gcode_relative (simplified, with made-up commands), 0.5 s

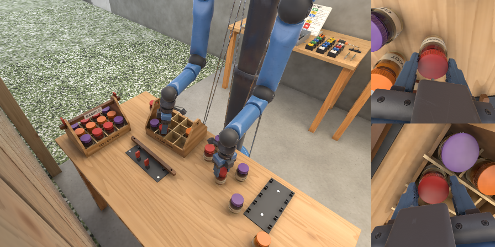R 457 -133 911, 13 -11 -99, -63 -77 0, 57. L 456 261 904, 0 0 -100, 95 -30 0, 49. Base. Camera 996 540 1759, -53 -50 -69, -69 72 1

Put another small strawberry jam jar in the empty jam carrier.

T1 G91 G1 X1.8 Y-2.0 Z29.0 A0.0 B0.0 C0.3 S56.3
T2 G91 G1 X2.5 Y-11.1 Z28.3 A0.0 B0.0 C0.0 S38.2
